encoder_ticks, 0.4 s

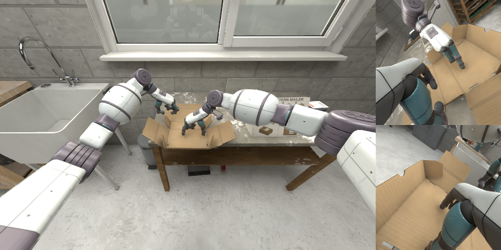R joints 104 34 -89 82 108 -55 -53, 769 -31 791, 0 0 -100, 0 100 0, 69, tips 22 -3 154, 21 118 155, 8 54 91. L joints 85 22 -35 67 75 -88 -66, 871 125 858, 10 0 -100, 1 100 0, 20, tips 24 -30 133, 25 -86 135, 9 -54 93. Torso joints 404. Base. Head 0 43. Camera 227 0 1361, 73 0 -68, 0 -100 0
3230,2435,1037,2977,3273,1423,1440,69,22,-3,154,21,118,155,8,54,91,3014,2301,1648,2816,2903,1046,1293,20,24,-30,133,25,-86,135,9,-54,93,404,0,0,2048,2048,2538

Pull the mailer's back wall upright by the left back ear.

3224,2430,1032,2969,3269,1424,1434,70,22,-3,154,22,120,155,8,54,91,3004,2297,1646,2795,2898,1061,1272,21,24,-30,133,25,-86,135,9,-54,93,403,0,0,2048,2048,2538
